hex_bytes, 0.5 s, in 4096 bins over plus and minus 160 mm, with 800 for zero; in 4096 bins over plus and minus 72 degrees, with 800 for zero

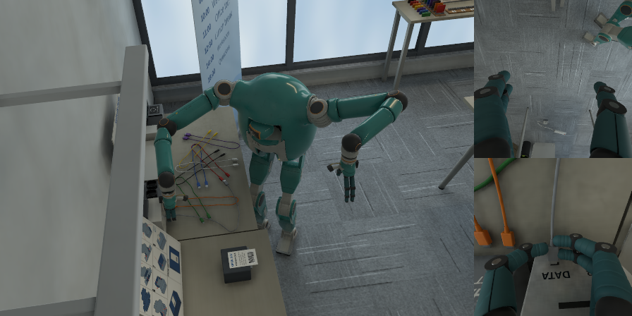R -375 1533 1245, -5 100 -4, 13 -3 -99, 8, tips 0 -15 130, 12 8 130, -12 13 131. L 380 1317 1203, 0 100 -1, -12 1 99, 126, tips 0 75 145, 12 -74 147, -12 -74 147. Base. Camera 2312, -3 69 73, 100 5 0

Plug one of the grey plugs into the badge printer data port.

7AA8017F8800800800FFF800800800800800800800800800800800800800800800000800800800800800800800800800800800800
